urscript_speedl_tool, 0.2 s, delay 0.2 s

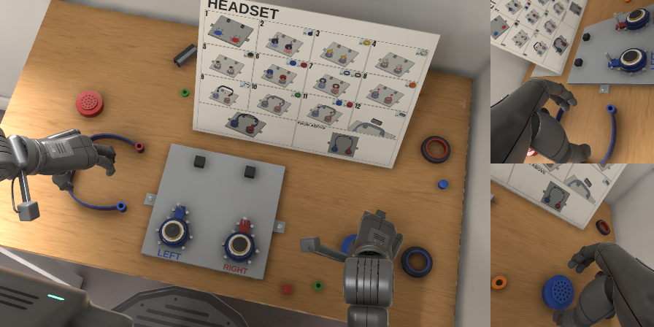R 225 1036 235, 0 100 0, 45 0 89, 67, tips 15 6 125, 24 87 126, 6 88 125, -10 41 66, -21 39 59. L -279 981 349, 0 100 0, -88 0 -47, 61, tips 15 -9 125, 24 -85 126, 6 -84 126, -10 -40 66, -21 -39 60. Base. Camera 1083, 1 93 36, 100 -1 0

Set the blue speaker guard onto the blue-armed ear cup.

speedl(in_tool([-0.001, -0.002, 0.066, 0.00, 0.00, 0.00]), a=5) # right
rq_move(78) # right
set_thumb([0.000, 0.000, 0.000]) # right
set_index([0.000, 0.000, 0.000]) # right
set_middle([0.000, 0.000, 0.000]) # right
set_ring([0.000, 0.000, 0.000]) # right
set_little([0.000, 0.000, 0.000]) # right
speedl(in_tool([0.000, 0.000, 0.000, 0.00, 0.00, 0.00]), a=5) # left
rq_move(93) # left
set_thumb([0.000, 0.000, 0.000]) # left
set_index([0.000, 0.000, 0.000]) # left
set_middle([0.000, 0.000, 0.000]) # left
set_ring([0.000, 0.000, 0.000]) # left
set_little([0.000, 0.000, 0.000]) # left
set_base([0.000, 0.000, 0.00])
